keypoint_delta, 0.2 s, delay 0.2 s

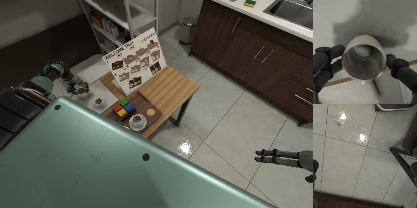R 410 462 19, 0 100 0, -89 0 46, 126, tips 0 -75 146, 12 74 147, -12 74 147. L -511 737 495, 0 100 0, -92 0 -40, 53, tips 0 36 146, 12 -35 147, -12 -35 147. Base. Camera 802, 0 88 47, 100 0 0

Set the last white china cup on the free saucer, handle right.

R500500500500500500500500500 L500494500517500508483500493t500484496i500511498m500512497 B500500500
